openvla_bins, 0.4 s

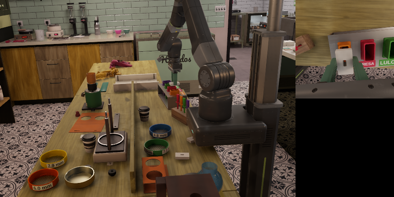R 159 -97 1726, 4 94 33, -17 -32 93, 33. Base. Camera 657, -4 -94 -34

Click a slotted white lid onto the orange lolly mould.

128 138 132 129 128 127 58 128 128 128
